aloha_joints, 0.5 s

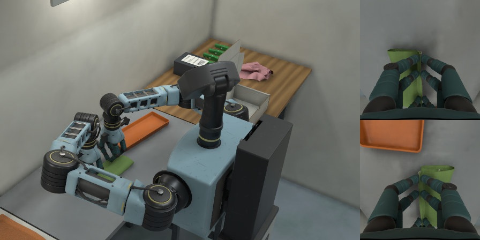R joints 77 34 -79 98 -100 95 66, 473 -109 31, 0 0 -100, -100 5 0, 1, tips 18 -9 131, 19 9 131, -19 8 131, -19 -9 131. L joints 98 18 -104 89 -82 79 66, 475 26 35, 0 0 -100, 100 -5 0, 0, tips 19 8 131, 19 -8 131, -19 -9 131, -19 9 131. Torso joints 572. Base. Camera -365 991 1162, 38 -73 -57, -86 -50 7
[1.712, 0.316, -1.815, 1.546, -1.431, 1.373, 1.148, 0.00, 0.019, 0.008, 0.131, 0.019, -0.008, 0.131, -0.019, -0.009, 0.131, -0.019, 0.009, 0.131, 1.342, 0.593, -1.376, 1.717, -1.749, 1.662, 1.148, 0.01, 0.018, -0.009, 0.131, 0.019, 0.009, 0.131, -0.019, 0.008, 0.131, -0.019, -0.009, 0.131, 0.572, 0.000, 0.000, 0.000]

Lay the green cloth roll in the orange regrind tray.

[1.695, 0.295, -1.819, 1.490, -1.434, 1.368, 1.115, 0.17, 0.019, 0.018, 0.131, 0.019, -0.018, 0.131, -0.019, -0.018, 0.131, -0.019, 0.017, 0.131, 1.340, 0.571, -1.382, 1.660, -1.759, 1.650, 1.115, 0.17, 0.018, -0.018, 0.131, 0.019, 0.018, 0.131, -0.019, 0.018, 0.131, -0.019, -0.018, 0.131, 0.572, 0.000, 0.000, 0.000]
